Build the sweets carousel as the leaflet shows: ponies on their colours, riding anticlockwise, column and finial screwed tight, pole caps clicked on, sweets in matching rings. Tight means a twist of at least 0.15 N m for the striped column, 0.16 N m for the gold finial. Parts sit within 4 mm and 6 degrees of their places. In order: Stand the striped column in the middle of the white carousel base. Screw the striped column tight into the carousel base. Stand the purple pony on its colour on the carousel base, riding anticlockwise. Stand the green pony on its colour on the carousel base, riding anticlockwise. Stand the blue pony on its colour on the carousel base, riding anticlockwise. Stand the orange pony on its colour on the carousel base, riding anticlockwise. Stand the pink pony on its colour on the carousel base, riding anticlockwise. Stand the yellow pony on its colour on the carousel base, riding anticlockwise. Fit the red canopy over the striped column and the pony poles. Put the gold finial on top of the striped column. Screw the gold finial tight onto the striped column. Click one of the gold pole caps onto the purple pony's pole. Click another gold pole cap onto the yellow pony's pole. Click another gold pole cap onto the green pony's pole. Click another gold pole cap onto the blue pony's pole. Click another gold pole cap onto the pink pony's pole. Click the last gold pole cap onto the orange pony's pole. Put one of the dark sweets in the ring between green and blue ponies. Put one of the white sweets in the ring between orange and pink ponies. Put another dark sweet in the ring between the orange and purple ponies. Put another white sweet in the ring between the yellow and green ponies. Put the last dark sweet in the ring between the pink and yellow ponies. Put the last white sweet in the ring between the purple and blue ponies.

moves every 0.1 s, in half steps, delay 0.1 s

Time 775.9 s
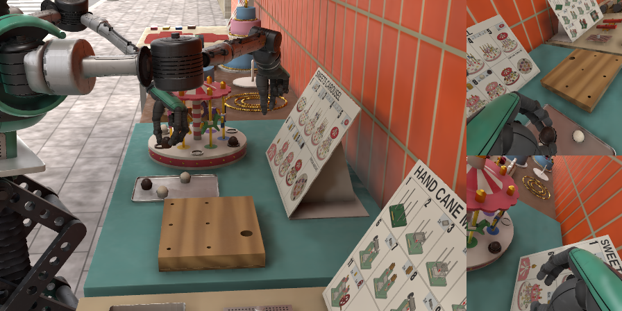C522 R522605599500600500526500597031t515524625i524570626m506570626r490540566l478539559e475555503 L458619579488594469408501539022t515471625i524434626m506434625r490459561l478460555e382549660

L496394554500494500500e452464522
L493410568e447482526
L496414582499496501500
L493434596500494500500
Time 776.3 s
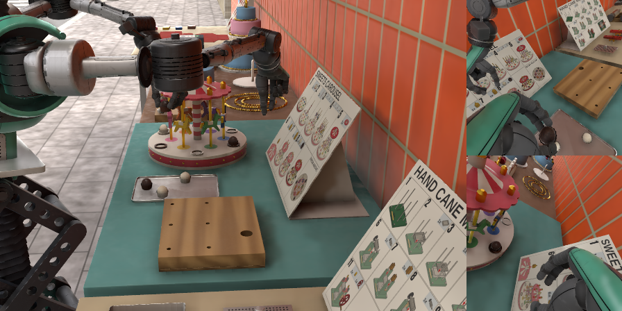C522 R522605599500600500526500597031t515524625i524570626m506570626r490540566l478539559e475555503 L457595590488594468406500535022t515471625i524434626m506434625r490459561l478460555e372541665

L492452606500494500500
L490472613500494500500
L491486617499494501500e452516519
L493500619500494503500e456516515
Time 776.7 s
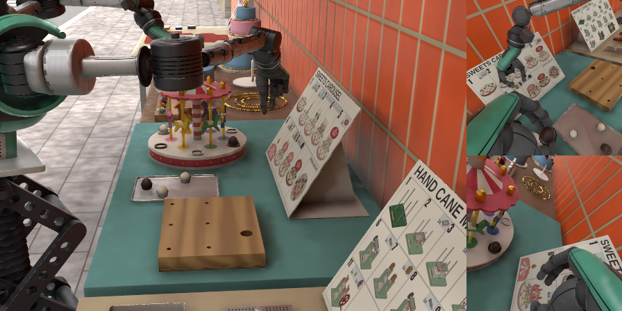C522 R522605599500600500526500597031t515524625i524570626m506570626r490540566l478539559e475555503 L456585611490594468405501531022t515471625i524434626m506434625r490459561l478460555e361543670

L493506619501494501500e462518512
L491510617501494501500e470518510
L491510617500494500500e474518508
L494510617500494500500e483518505
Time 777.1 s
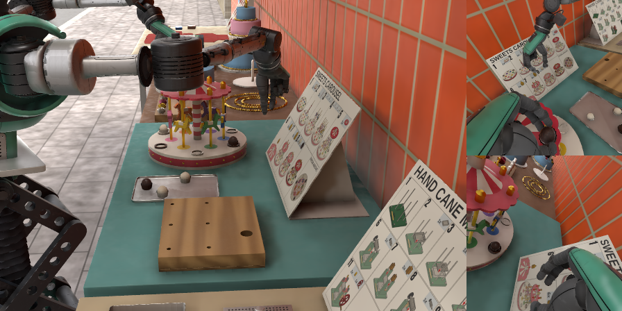C522 R522605599500600500526500597031t515524625i524570626m506570626r490540566l478539559e475555503 L454585632491594467404500527022t515471625i524434626m506434625r490459561l478460555e353546672

L500510617501494499500e497512503
L510508616501494499500
L520512615501494501500
L538510608501494501500
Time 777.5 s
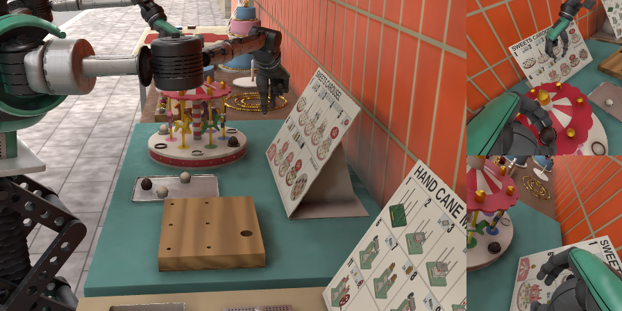C522 R522605600500600500526500597031t515524625i524570626m506570626r490540566l478539559e475555503 L454587655493594467403501523022t515471625i524434626m506434625r490459561l478460555e351549673

L555510600501494501500
L563520581501494499500
L560528564501494499500
L552544547503494500500
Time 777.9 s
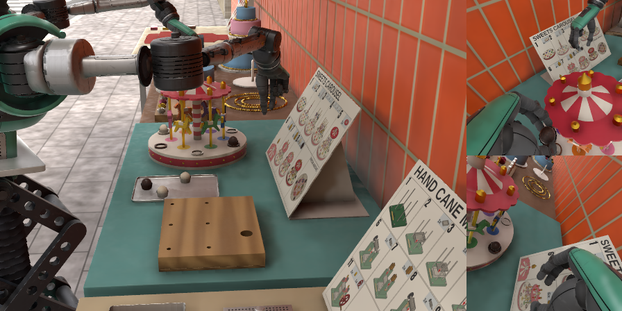C522 R522605600500600500526500597031t515524625i524570626m506570626r490540566l478539559e475555503 L463590679493594466402500519022t515471625i524434626m506434625r490459561l478460555e367552669

L538572533503494500500
L525600517503494500500
L511616503501494499500
L504616487501494499500e484546510
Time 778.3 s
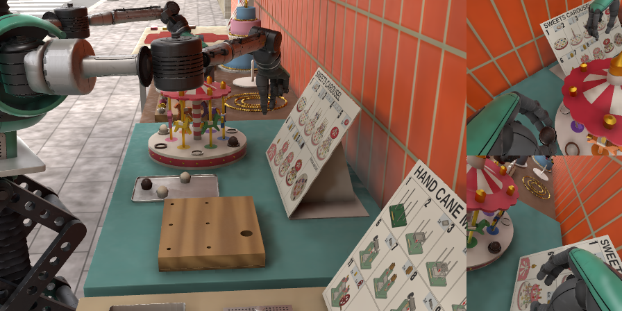C522 R522605599500600500526500597031t515524625i524570626m506570626r490540566l478539559e475555503 L471601686494594466401500516022t515471625i524434626m506434625r490459561l478460555e382559661

L499610470501494499500
L501592458500494500500
L502566462
L500538475
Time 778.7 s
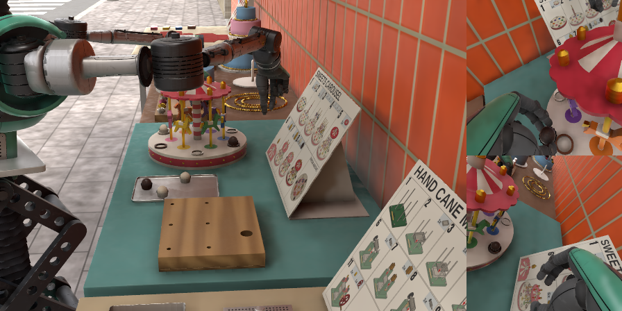C522 R522605600500600500526500597031t515524625i524570626m506570626r490540566l478539559e475555503 L472626681496594466401500511022t515471625i524434626m506434625r490459561l478460555e378568663

L502516487501498499500
hold
hold
hold
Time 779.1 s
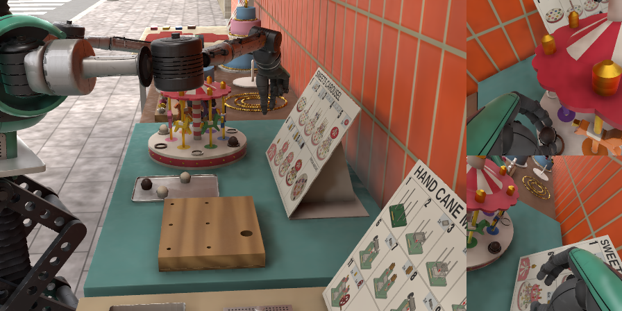C522 R522605599500600500526500597031t515524625i524570626m506570626r490540566l478539559e475555503 L472631678497594466401500510022t515471625i524434626m506434625r490459561l478460555e376570664

L492508500
L486518497
L486522497
L494520500
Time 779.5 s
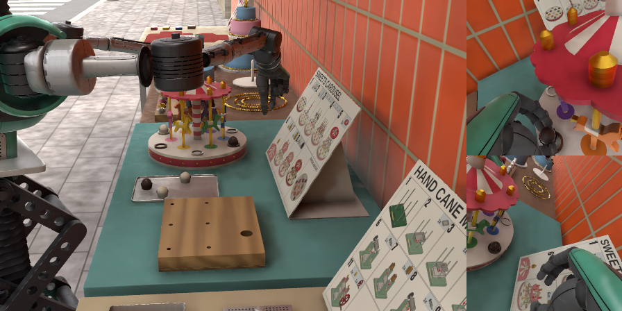C522 R522605599500600500526500597031t515524625i524570626m506570626r490540566l478539559e475555503 L471632678497594466400500510022t515471625i524434626m506434625r490459561l478460555e374571665

L500518500
L504516499
L506510500
L506508500
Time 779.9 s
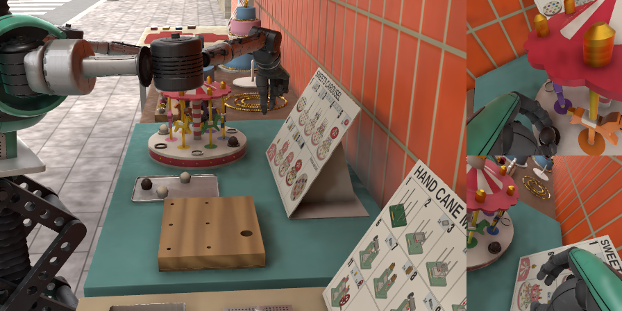C522 R522605600500600500526500597031t515524625i524570626m506570626r490540566l478539559e475555503 L470636678497594466401500510022t515471625i524434626m506434625r490459561l478460555e375573664

L503506500
hold
hold
R483510494500502503500t500499500i500501500m500501500 Lt501496499i500501499r500500499
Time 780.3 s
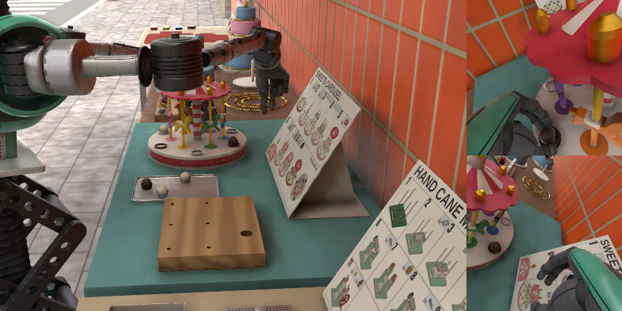C522 R522605599500600500526500597031t515524625i524570626m506570626r490540566l478539559e475555503 L471637678497594466400501510022t515471625i524434626m506434625r490459561l478460555e376574663

R463524488501504507500t500495500i500504500m500505500 L497500500t500499500i500501500m500501500r500500499
R439540481503506511500 L497498500t500501500i500499500m500499500r500500501
R424548476505508514500e489510443 L499494501t500501500i500499500m500499500r500500501
R414556472505508517500e487510440 L500480506t500502500i500498500m500498500
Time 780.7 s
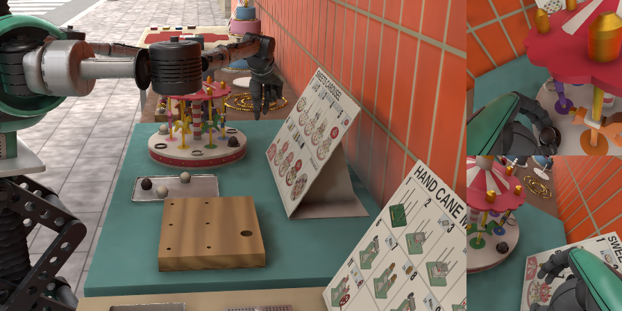C522 R517608598497600501528500596036t515521625i524572626m506572626r490540566l478539559e474556498 L471637678497594466400501510023t515472625i524434626m506433625r490459561l478460555e376574663

R413556471505508517500 L500464511t500503500i500497500m500497500
R411558472505508517500 L494444525508500500500t500506500i500494500m500494500l500500501
R413558473505510517500 L484434538516500499500t500506500m500496500r500500502l500500502e474454522
R411558472507510518500 L464448558521500499500l501501503e457456528
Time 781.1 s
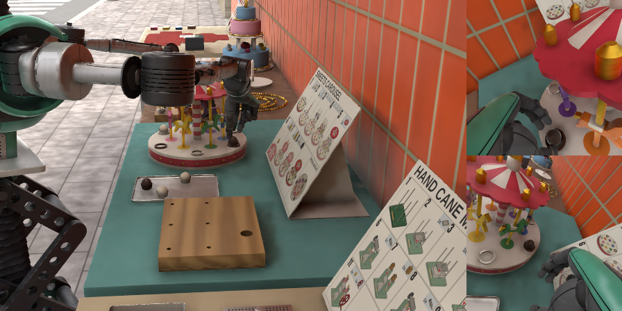C522 R497620592485599505534500594040t515519625i524574626m506575626r490540566l478539559e472559487 L471631680497595468401500510031t515476625i524430626m506430625r490459562l478460555e375571664

R411556472507510518500 L445472570523500497500e444470529
R414558472505508517500 L434492578525500498500r500500502l501501502e439486529
R421552476505508514500 L434496578524500496500e440488525
R439540481506506511500 L437500576523500497500r500500502l500500501
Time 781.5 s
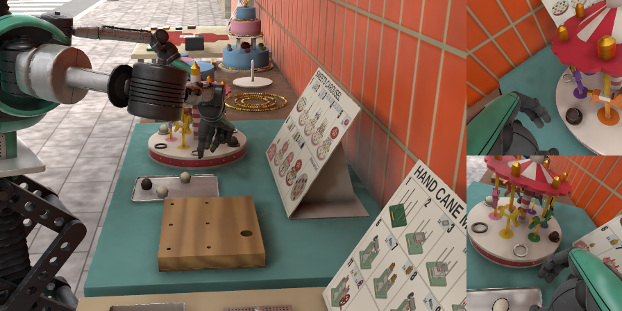C522 R479632587474596511540500592040t515519625i524574626m506575626r490540566l478539559e468562479 L462624694498599483400500510038t515480625i524427625m506427625r490459564l479461558e365564670

R459526487504504507500 L441502569521500499500
R482512493 L455500552517500500500
L470500535511500500500
L486500517
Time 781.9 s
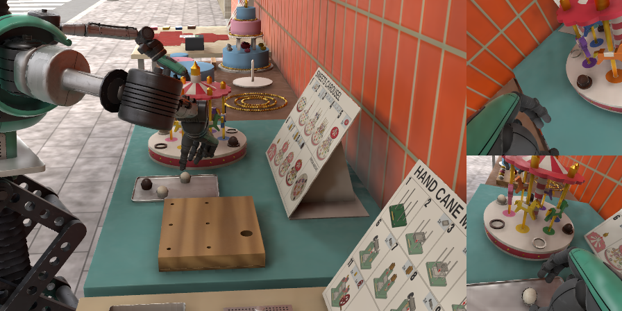C522 R470638584470594515543500590040t515519625i524574626m506575626r490540566l478539559e466565475 L450624708500600498400500510038t515480625i524427625m506427625r490459566l479461559e355563673

hold
R500500500
hold
hold
R493512504
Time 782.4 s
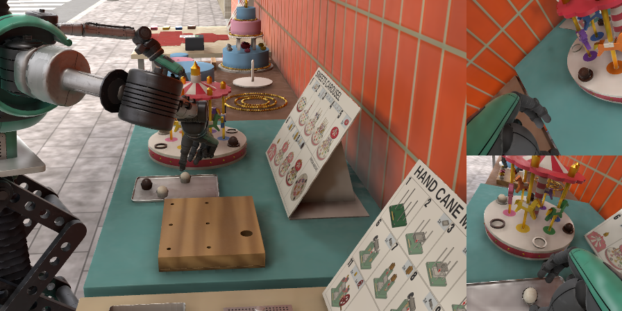C522 R470638584470594515543500590040t515519625i524574626m506575626r490540566l478539559e466565475 L449625710500600500400500510038t515480625i524427625m506427625r490459566l479461559e354563673

R487524510
R487538510
R491544508
R494540503
